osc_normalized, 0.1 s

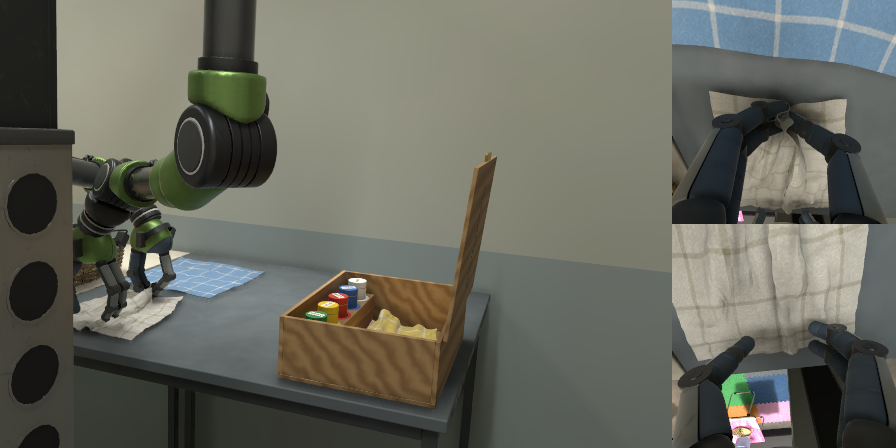R 262 125 838, 0 -3 -100, 3 -100 3, 59, tips 0 -42 145, 12 35 146, -12 35 146. L 450 148 816, -1 1 -100, 2 -100 -1, 0, tips 0 7 141, 12 -5 144, -12 -5 145. Base. Camera -559 -633 1200, 92 35 -18, 36 -93 5

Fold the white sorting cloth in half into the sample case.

[0.000, 0.003, 0.000, 0.000, 0.000, 0.000, 0.16, 0.000, 0.007, -0.001, 0.000, 0.006, -0.001, 0.000, 0.006, -0.001, 0.000, 0.000, 0.000, 0.000, 0.000, 0.000, 1.00, 0.000, 0.000, 0.000, 0.000, 0.000, 0.000, 0.000, 0.000, 0.000, 0.000, 0.000, 0.000]
